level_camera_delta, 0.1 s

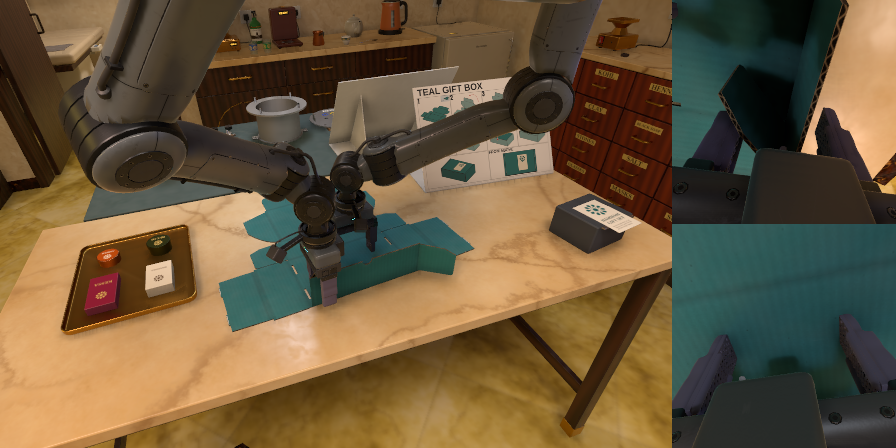R 10 587 741, 0 100 0, 92 0 40, 94. L -52 565 596, 0 100 1, 40 1 -92, 63. Base. Camera 1402, -2 57 82, 100 4 0

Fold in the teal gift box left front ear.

R505509499500500499501 L519500502499500500461 B500500500
